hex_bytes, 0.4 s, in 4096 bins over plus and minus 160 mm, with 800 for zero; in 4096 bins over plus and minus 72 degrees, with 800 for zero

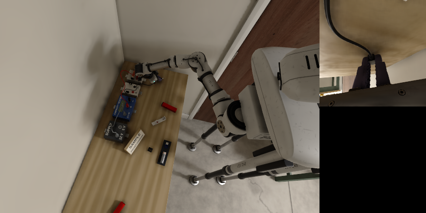R 84 1014 745, 61 74 28, -41 0 91, 11. Base. Camera 1036, 7 89 45, 100 -8 0

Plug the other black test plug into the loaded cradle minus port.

64F8665A66D0883927FFF800800800
